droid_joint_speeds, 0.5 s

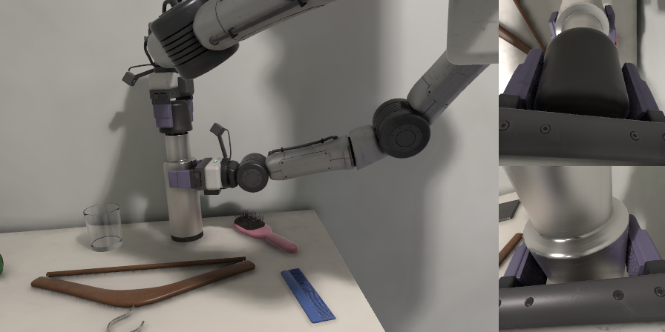R joints 34 -6 -38 47 10 11 6, 683 79 159, 84 55 1, 55 -84 0, 73. L joints 73 7 -65 49 62 -95 53, 681 78 286, 0 0 -100, 28 -96 0, 72. Torso joints 426. Camera -80 694 408, 64 -73 -24, -76 -65 -6

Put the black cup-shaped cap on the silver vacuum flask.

[0.00, 0.00, 0.00, 0.00, 0.00, 0.00, 0.00, 0.35, -0.02, -0.01, 0.00, -0.02, -0.01, 0.02, -0.01, 0.37, 0.000]
